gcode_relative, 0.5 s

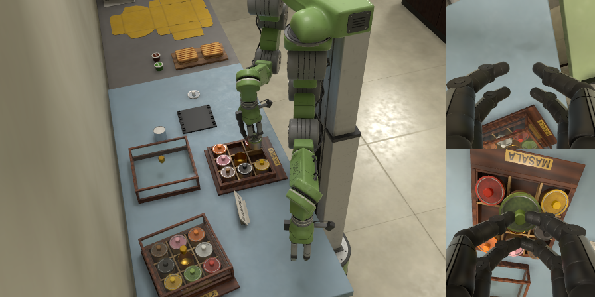R 220 29 152, 0 0 -100, -21 98 0, 9, tips 19 -12 145, 18 12 146, -18 4 143, -18 -5 143. L 222 556 158, 0 0 -100, 35 94 0, 28, tips 19 22 147, 18 -22 147, -18 -21 147, -18 21 147. Base. Camera 561 1324 1408, -13 -70 -70, -97 24 -7

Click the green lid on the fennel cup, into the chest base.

T1 G91 G1 X-0.9 Y1.5 Z0.2 A-0.2 B-0.2 C0.0 S0.0
T2 G91 G1 X-0.9 Y1.5 Z-0.6 A-0.2 B-0.2 C0.0 S27.5
M100 (base) -0.9 0.8 0.0
